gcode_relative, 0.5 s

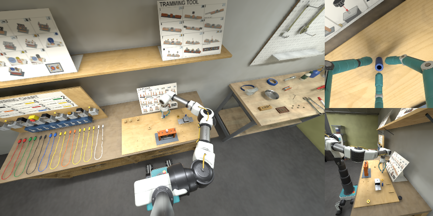R 598 -156 49, 0 -1 -100, -89 -45 1, 29, tips 0 -21 200, 18 10 199, -18 11 199. Base. Camera 52 -22 1087, 53 -11 -84, -21 -98 0

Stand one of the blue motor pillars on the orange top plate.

G91 G1 X0.0 Y0.0 Z0.0 A0.0 B0.0 C0.0 S15.8
M100 (thumb) 0.0 6.0 -1.0
M100 (index) -4.1 -1.5 0.1
M100 (middle) 8.2 -5.1 0.1
